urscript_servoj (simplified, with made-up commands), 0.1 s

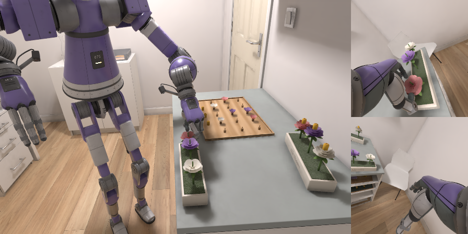R joints 0 96 -1 136 49 -53 63, 379 -302 273, 0 0 -100, 100 0 0, 96, tips 15 -12 123, 21 106 124, 4 106 125, -13 107 122. L joints 38 36 -42 103 26 -62 27, 477 136 100, 0 0 -100, -95 31 0, 29, tips 16 -16 107, 16 -77 108, 6 -44 73, -11 -40 65. Torso joints 508. Base. Camera 994 -301 542, -72 52 -47, 61 79 -6
right: servoj([0.0038, 1.6748, -0.0145, 2.3753, 0.8592, -0.9337, 1.0985])
right: rq_move(0)
right: set_thumb([0.015, -0.012, 0.123])
right: set_index([0.021, 0.106, 0.124])
right: set_middle([0.004, 0.106, 0.125])
right: set_ring([-0.013, 0.107, 0.122])
left: servoj([0.6545, 0.6281, -0.7294, 1.8049, 0.4520, -1.0846, 0.4684])
left: rq_move(179)
left: set_thumb([0.016, -0.016, 0.107])
left: set_index([0.016, -0.077, 0.108])
left: set_middle([0.006, -0.044, 0.073])
left: set_ring([-0.011, -0.040, 0.065])
set_torso([0.508])
set_base([0.000, 0.000, 0.0000])

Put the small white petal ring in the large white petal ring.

left: servoj([0.6574, 0.6302, -0.7275, 1.8124, 0.4554, -1.0928, 0.4695])
left: rq_move(178)
left: set_thumb([0.016, -0.017, 0.106])
left: set_ring([-0.010, -0.040, 0.066])
set_base([0.000, 0.000, 0.0001])
